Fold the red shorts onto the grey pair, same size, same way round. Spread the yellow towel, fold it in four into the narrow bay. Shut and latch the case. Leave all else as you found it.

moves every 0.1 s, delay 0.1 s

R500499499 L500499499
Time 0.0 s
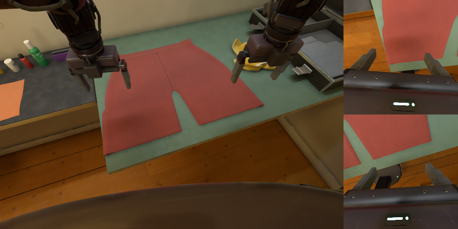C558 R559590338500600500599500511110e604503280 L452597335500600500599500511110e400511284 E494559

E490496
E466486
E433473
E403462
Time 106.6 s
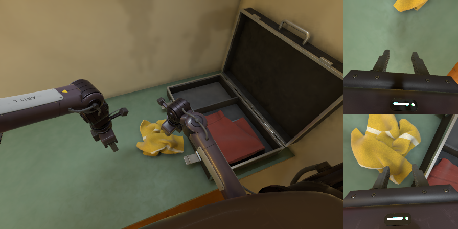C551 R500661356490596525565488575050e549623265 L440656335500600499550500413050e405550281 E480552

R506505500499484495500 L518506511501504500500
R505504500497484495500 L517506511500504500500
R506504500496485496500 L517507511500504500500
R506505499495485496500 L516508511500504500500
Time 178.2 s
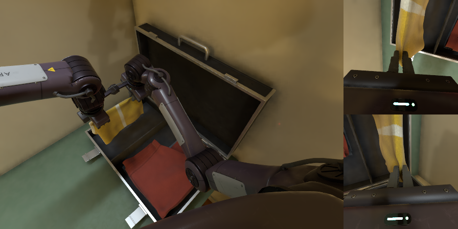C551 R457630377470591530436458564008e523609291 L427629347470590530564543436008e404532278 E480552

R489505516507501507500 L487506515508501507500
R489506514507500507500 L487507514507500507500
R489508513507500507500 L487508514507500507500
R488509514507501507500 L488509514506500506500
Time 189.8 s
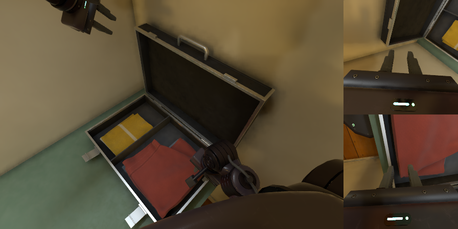C551 R526655303491599510431486571031e556609212 L455556381534571561466570437029e401518270 E480552

Re500499499 L502496502501501500500
hold
hold
hold
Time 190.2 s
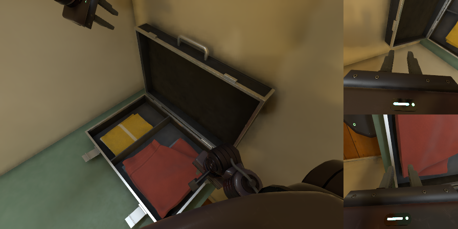C551 R528656302491599510431487571031e557607209 L456554383536571561464571439029e403517272 E480552

hold
R500500498
L501500498
R500500499
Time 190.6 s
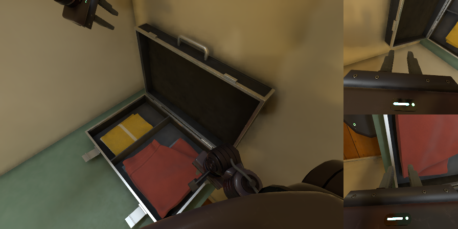C551 R528656301491599510431487571031e558607209 L457554383536571561465571439029e403517272 E480552

hold
hold
hold
B496500492
B488501477
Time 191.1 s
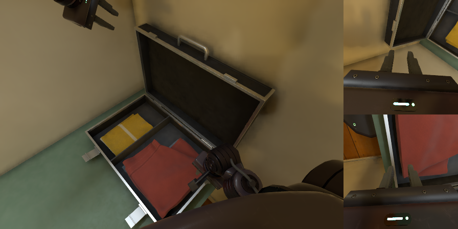C551 R528656301491599510431487571031e558607209 L457554383536571561465571439029e403517271 E480552

B479502460
B472503447
B468504441
B469504442
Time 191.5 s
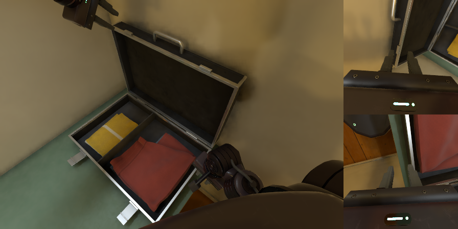C552 R528656300491599509431487571031e559607207 L457554382536571561465571439029e403517270 E480552

B474503450
B482502465
B491501482
hold
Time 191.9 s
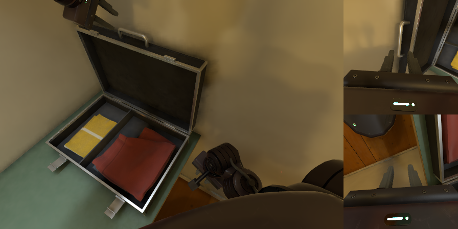C551 R527656302491599510431486571031e556608212 L456554384535571561464571439029e402518273 E480552

hold
hold
R501499497
hold
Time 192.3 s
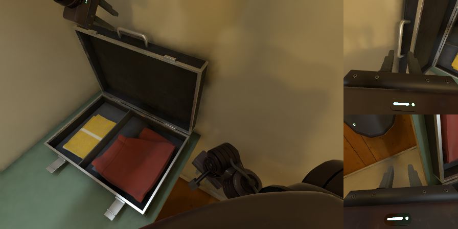C551 R528656301491599509431487571031e558607209 L457555383536571561465571438029e404517271 E480552

hold
hold
hold
hold
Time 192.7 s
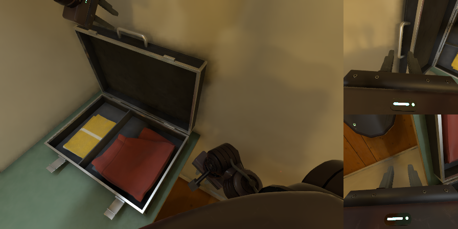C551 R527656302491599510431487571031e558607210 L457554383536571561465571439029e403517272 E480552

hold
E513498
E539495
E570491
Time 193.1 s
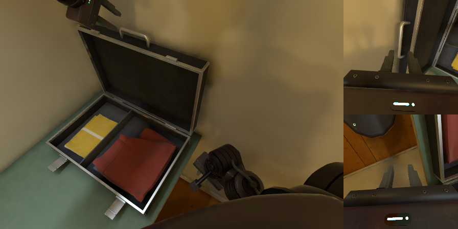C551 R528656301491599510432487572031e558607209 L458554383536571561464571439029e403517272 E481552

E592488
E596487
E579489
hold
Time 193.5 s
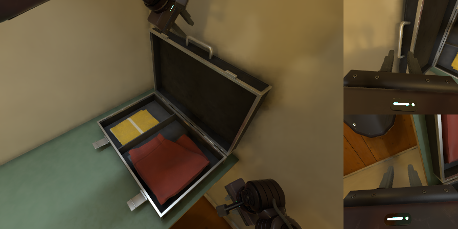C548 R552657284495599512465487593031e544608187 L519555387557571542443571458029e426518306 E503549

hold
hold
hold
hold
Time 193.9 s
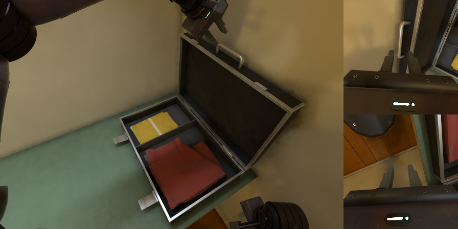C547 R558657277497599513476487596031e538608182 L537556383561571535439571464029e435519313 E510548

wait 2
L502502500
L505505502500500500497
L508509504
L510512506
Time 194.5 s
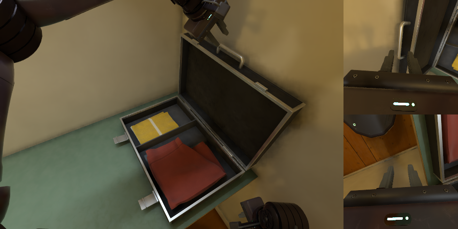C547 R558657277497599513476487596031e538608182 L539557384561571535439571465029e436519314 E510548

L511513506
L511512506
L511512505
L510512505
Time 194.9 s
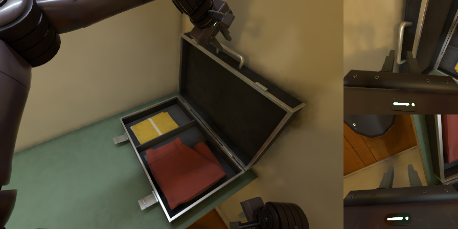C547 R558657277497599513476487596031e538608182 L544563387561571535439570464026e442522315 E510548

L510513505
L511513506
L511512506
L511512505
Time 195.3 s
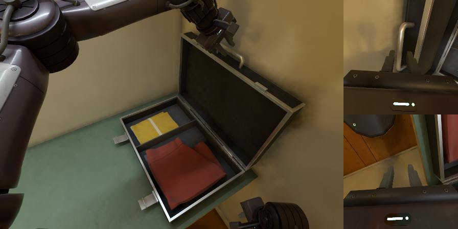C547 R558657277497599513476487596031e538608182 L549569390561571535439571464026e448525317 E510548

L508509503
L505506502
L502503500
hold
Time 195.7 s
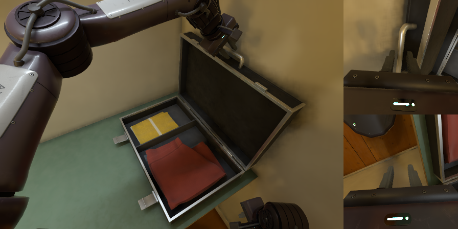C547 R558657277497599513476487596031e538608182 L552573392561571535439571464026e453528317 E510548

hold
hold
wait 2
L498499500
hold
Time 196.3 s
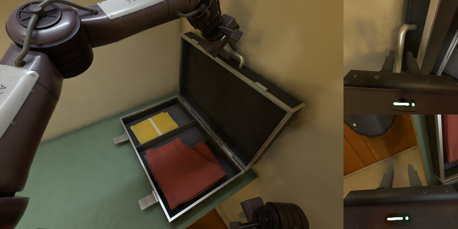C547 R558657277497599513476487596031e538608182 L552574392561571535439571464026e453528317 E510548

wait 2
L499499498500500500497
L499499498500500500496
hold
L499499499
L499499499501500500497
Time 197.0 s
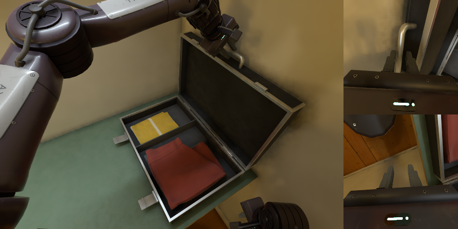C547 R558657277497599513476487596031e538608182 L552573393561571535439571464022e453528317 E510548

hold
L499499499500500500497
hold
L499499498500500500497
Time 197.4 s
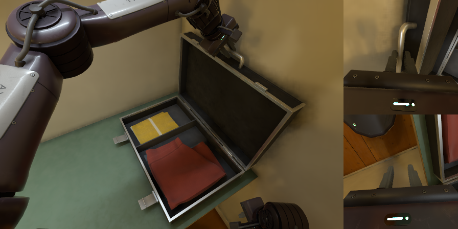C547 R558657277497599513476487596031e538608182 L552573393561571535439571465016e453528317 E510548

hold
L499500498500500500497
hold
hold
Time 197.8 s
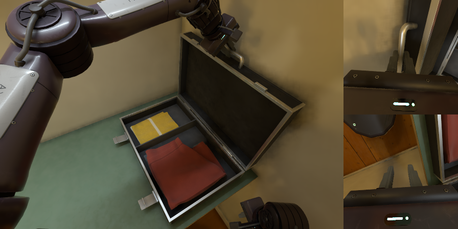C547 R558657277497599513476487596031e538608182 L552573393561571535439571465012e453528317 E510548

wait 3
L494500495
L490500492
L484501489
L480501486499500500500
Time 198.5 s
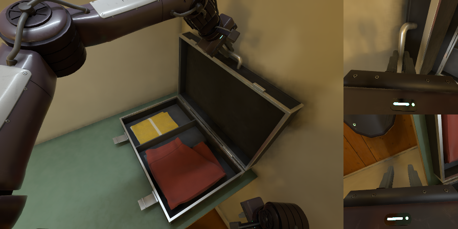C547 R558657277497599513476487596031e538608182 L549573391561570536439571465012e450528317 E510548

L479502485
L480503486
L480504486
L480504486
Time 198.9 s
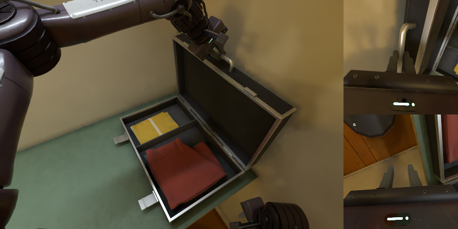C547 R558657277497599513476487596031e538608182 L541573386562570536439571465012e438528317 E510548

L480505486e478499496
L480505486
L481506486
L481506487
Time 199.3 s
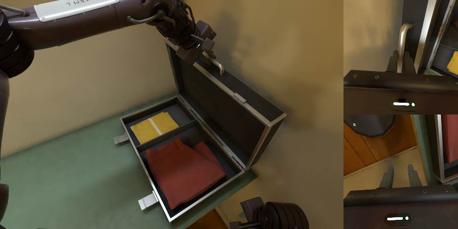C547 R558657277497599513476487596031e538608182 L532574381561570536439571465012e427527315 E510548

L481507487
L482507487
L482508487
L482508487
